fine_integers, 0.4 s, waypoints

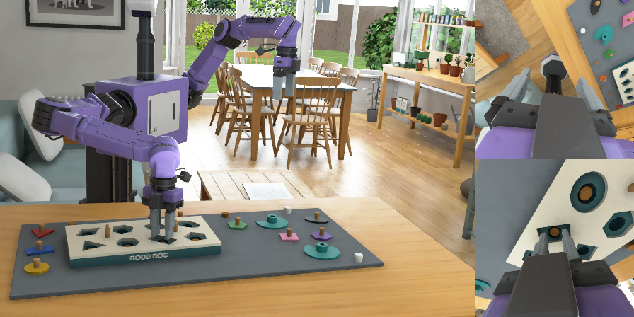R 454 -489 66, 0 0 -100, -100 -5 0, 30. L 530 94 367, 0 0 -100, 0 -100 0, 94. Base. Camera 1237 -1674 658, -42 87 -26, 89 45 5
45413,-48857,6594,-22736,21677,-59,3000,53027,9440,36701,-31413,-5,-2,9400,0,0,0

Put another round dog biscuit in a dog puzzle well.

45671,-44845,10545,-24021,20291,-38,3400,53022,9450,36701,-31421,-15,-3,9400,-1,0,-2
